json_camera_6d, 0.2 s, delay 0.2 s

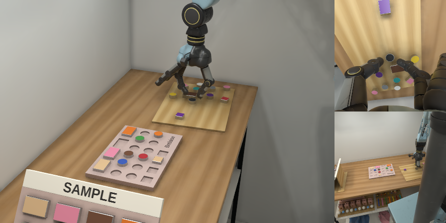R 91 -74 1549, -3 89 45, -87 -25 43, 34, tips 0 -30 176, 30 125 157, 0 28 178, -30 124 157. Camera 694, 3 -89 -46
{"arm": {"position": [0.091, -0.074, 1.549], "rotation": [-0.500, 0.375, -0.780, -0.865, -0.250, 0.435], "gripper": 0.034, "thumb": [0.000, -0.030, 0.176], "index": [0.030, 0.125, 0.157], "middle": [0.000, 0.028, 0.178], "ring": [-0.030, 0.124, 0.157]}}

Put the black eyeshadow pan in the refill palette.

{"arm": {"position": [0.090, -0.069, 1.550], "rotation": [-0.500, 0.380, -0.778, -0.866, -0.246, 0.436], "gripper": 0.034, "thumb": [0.000, -0.029, 0.176], "index": [0.030, 0.125, 0.157], "middle": [0.000, 0.028, 0.178], "ring": [-0.030, 0.125, 0.158]}}
